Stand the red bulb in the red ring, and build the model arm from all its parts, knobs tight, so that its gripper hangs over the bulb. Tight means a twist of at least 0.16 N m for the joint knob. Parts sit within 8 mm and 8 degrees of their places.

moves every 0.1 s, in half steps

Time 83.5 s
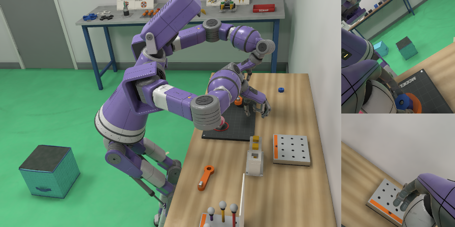C533 R568701535500600500597500478045t515517625i524577625m506577626r490540566e514650471 L568706615499600502598501482026t525475624i521429626m504439624r490457556e537647650

Lt492511500i501493499m501482501r500501505
Lt493507500i502496499m502484501r500501505
Lt495503500i502500499m502494500r500501505
L500498500i502501500m501501500r500501505
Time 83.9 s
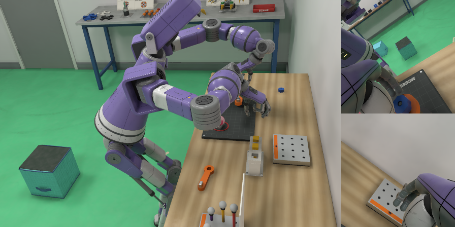C533 R568701536500600500597500478045t515517625i524577625m506577626r490540566e514650471 L568706615500600502598501482046t517483624i522423625m506421625r490459562e537647650

L500486500t498499500r500501504
L500470500t499496500i501502500e496476499
L500452500t499498500i500501500m500499500e494466499
L500442500498500500500t500490499i500505500m500504500r500500499e496468501
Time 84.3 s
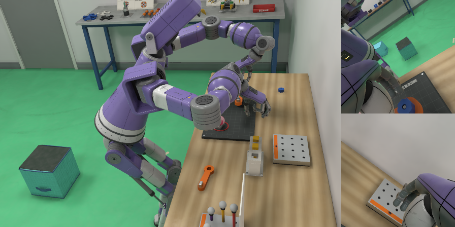C533 R568701536500600500597500478045t515517625i524577625m506577626r490540566e514650471 L568700615500600502598500482042t515481624i524425625m506423625r490460566e537643650

L500454500496500499500t500499500i500502500m500502500r500500501e496476501
L500474500t500495500i500503500m500503500r499500500e497490504
L500490500t500503501i500499500r500500501e498496502
Lt500502500
